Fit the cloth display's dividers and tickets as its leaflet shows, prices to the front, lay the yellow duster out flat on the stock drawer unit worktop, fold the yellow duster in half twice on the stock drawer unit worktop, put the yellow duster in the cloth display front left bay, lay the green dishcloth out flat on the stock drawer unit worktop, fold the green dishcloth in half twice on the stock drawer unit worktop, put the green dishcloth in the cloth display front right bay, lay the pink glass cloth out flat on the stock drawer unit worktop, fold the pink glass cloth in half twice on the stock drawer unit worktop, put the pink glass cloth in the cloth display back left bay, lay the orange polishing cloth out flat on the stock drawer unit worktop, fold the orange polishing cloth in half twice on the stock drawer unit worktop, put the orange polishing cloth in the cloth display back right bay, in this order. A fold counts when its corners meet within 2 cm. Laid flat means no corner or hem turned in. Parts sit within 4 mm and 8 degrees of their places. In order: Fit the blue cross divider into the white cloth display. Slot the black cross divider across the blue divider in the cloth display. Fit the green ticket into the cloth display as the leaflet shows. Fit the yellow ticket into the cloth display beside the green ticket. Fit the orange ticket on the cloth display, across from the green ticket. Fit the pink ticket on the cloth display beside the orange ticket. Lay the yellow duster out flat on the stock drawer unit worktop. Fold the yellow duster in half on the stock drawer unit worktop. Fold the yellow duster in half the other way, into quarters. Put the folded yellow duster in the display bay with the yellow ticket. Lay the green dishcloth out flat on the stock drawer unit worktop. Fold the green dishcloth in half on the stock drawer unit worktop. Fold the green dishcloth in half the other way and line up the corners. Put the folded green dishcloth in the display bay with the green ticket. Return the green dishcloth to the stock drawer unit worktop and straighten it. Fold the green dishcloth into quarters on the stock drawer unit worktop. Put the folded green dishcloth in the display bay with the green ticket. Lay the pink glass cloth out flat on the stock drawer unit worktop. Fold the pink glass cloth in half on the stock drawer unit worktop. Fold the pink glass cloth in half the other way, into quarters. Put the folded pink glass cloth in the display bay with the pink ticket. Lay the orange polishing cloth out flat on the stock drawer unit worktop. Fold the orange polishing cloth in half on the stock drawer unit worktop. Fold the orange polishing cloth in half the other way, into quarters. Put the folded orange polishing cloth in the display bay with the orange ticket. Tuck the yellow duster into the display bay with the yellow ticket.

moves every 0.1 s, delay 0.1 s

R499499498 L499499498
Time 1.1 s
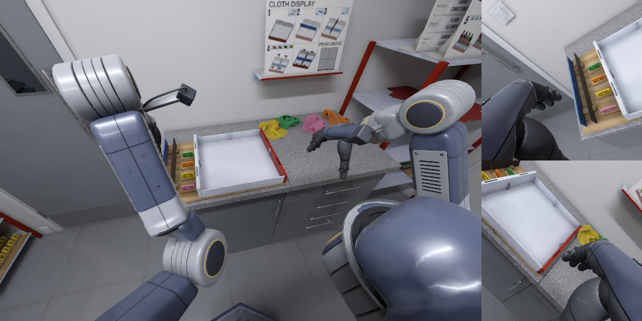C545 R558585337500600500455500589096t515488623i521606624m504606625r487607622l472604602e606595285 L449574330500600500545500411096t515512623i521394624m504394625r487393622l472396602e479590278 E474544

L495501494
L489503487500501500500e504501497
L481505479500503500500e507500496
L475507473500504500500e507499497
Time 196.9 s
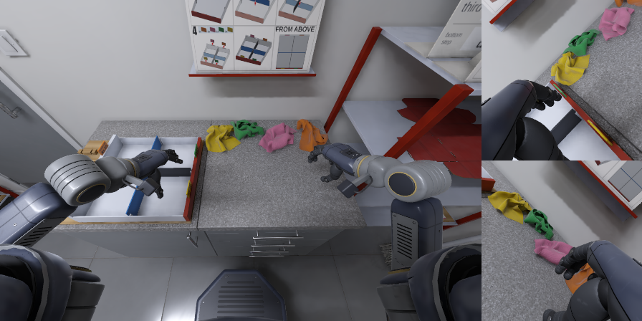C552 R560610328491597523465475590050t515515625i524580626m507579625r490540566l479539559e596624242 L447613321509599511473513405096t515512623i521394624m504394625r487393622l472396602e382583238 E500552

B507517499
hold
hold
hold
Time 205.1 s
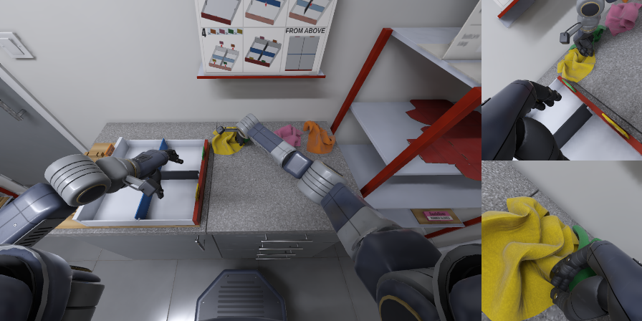C552 R500655396500600501492499600000t518543622i523557624m510557624r490543556l478542551e552598308 L447613321508599511473513405096t515512623i521394624m504394625r487393622l472396602e378583240 E500552

R502495495
R502491494
R502489494m495484492
R502489495i497484493
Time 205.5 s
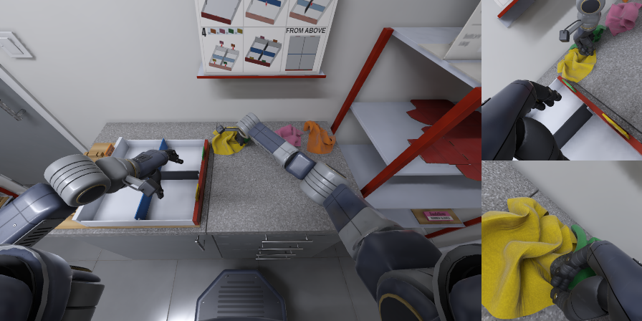C552 R501653394500600500492500600000t518543622i524557624m510557624r490543556l478542551e554598307 L447613321508599511473513405096t515512623i521394624m504394625r487393622l472396602e378583239 E500552

R502492496499501500500
R501494497
hold
hold
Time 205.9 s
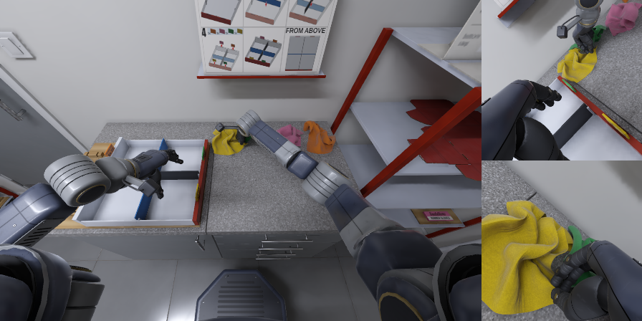C552 R501650393500600499493501600000t517543622i524558625m506557624r490543556l478542551e555598307 L447613321508599511473513405096t515512623i521394624m504394625r487393622l472396602e378583240 E500552

hold
R504499492500501500500
R507498485500502500500
R510498477500504500500
R512498472500505500500
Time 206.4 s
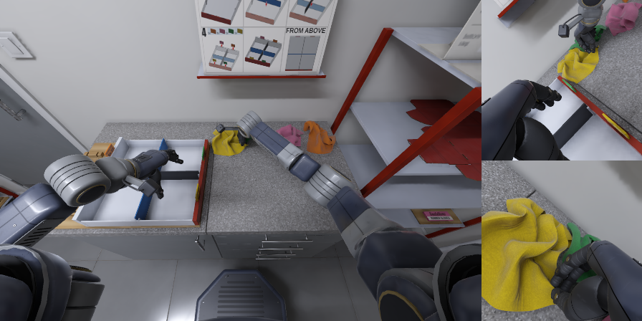C552 R503649389500600499495501600000t517543622i524558625m506557624r490543556l478542551e560602304 L447613321508599511473513405096t515512623i521394624m504394625r487393622l472396602e378583239 E500552

R513499470500505500500
R513499470500505500500e517514485
R513498470500505500500
R514498471500505499500
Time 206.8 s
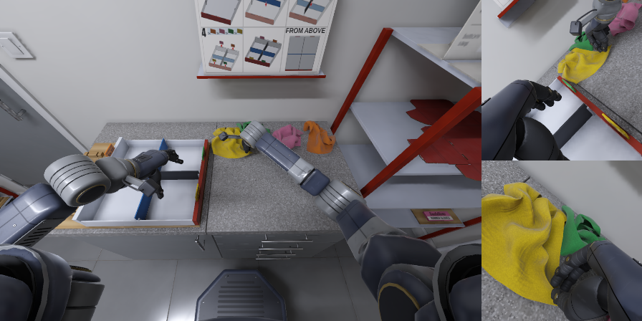C552 R507649378500600500502500600000t516543622i524558625m506557624r490543556l478542551e566608299 L447613321509599511473513405096t515512623i521394624m504394625r487393622l472396602e378583240 E500552

R514498471499505499500
R513498471499505500500
R514498471500505500500
R517498472500505500500e511512481
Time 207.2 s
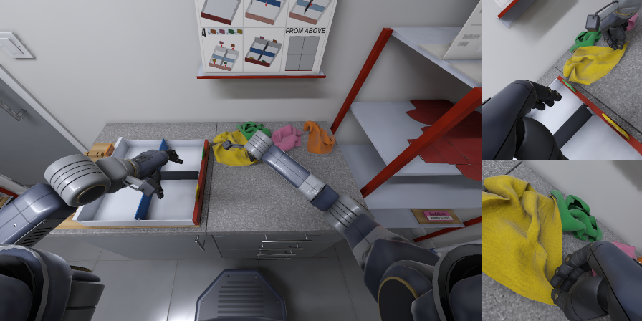C552 R514648364500600500510500599000t516543622i524558624m506557624r490543556l478542551e572616288 L447613321509599511473513405096t515512623i521394624m504394625r487393622l472396602e378583240 E500552

R519499474499504500500
R521500476499504500500
R522500476499505499500
R522500476500505499500
